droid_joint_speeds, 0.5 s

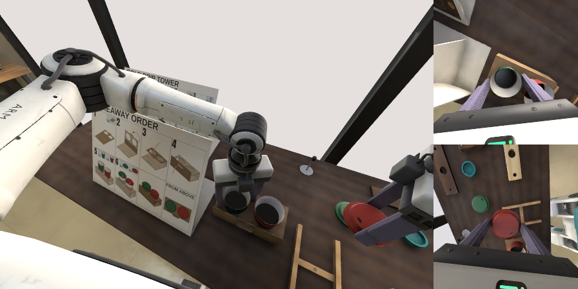R joints 118 62 -111 128 -77 86 1, 350 -250 188, 0 0 -100, -88 48 0, 86. L joints 93 18 -104 107 -91 77 -68, 374 26 77, -1 0 -100, 39 -92 0, 89. Torso joints 312. Base. Camera 147 21 541, 66 18 -73, 27 -96 0

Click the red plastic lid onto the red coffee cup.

[-0.17, -0.50, 0.12, -0.13, 0.00, -0.14, -0.58, 0.43, 0.26, 0.20, 0.23, 0.28, 0.29, 0.22, 0.06, 0.31, 0.000, 0.000, 0.000, 0.000]
